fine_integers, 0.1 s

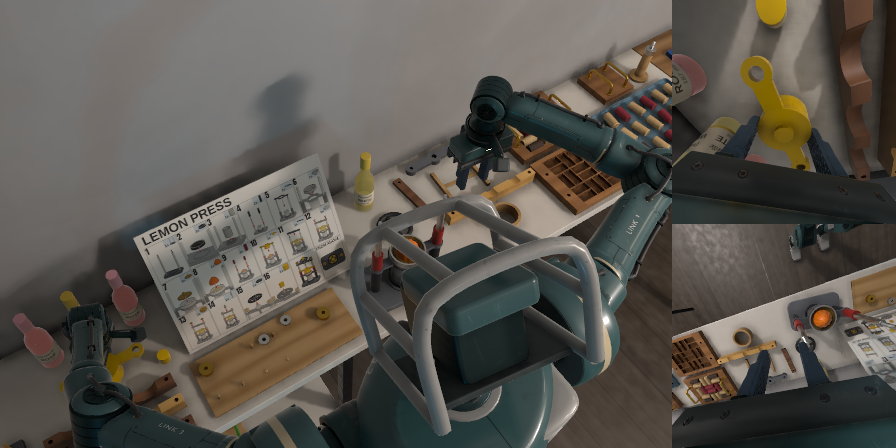R 400 -360 333, 0 0 -100, 9 100 0, 40. L 575 421 41, 9 15 -98, -84 55 0, 66. Base. Camera -161 288 1321, 50 -30 -81, -53 -85 -1
39963,-36036,33260,-1428,-31360,41,4005,57521,42118,4078,-14186,26276,1248,6626,0,0,0

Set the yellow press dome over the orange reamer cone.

39962,-36035,33259,-1428,-31359,34,4005,57416,41948,5978,-14185,26272,1246,5586,6,-22,-1
